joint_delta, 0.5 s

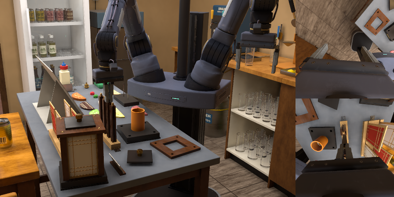R joints -32 44 -21 92 -6 52 -36, 491 -88 187, 0 0 -100, 82 -57 0, 6. L joints 3 -4 -22 102 -20 74 -21, 321 422 338, 0 0 -100, 0 -100 0, 110. Torso joints 582. Base. Camera 1488 630 584, -84 -46 -31, -48 88 1

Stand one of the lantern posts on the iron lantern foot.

R413418499501489601573494 B500500500
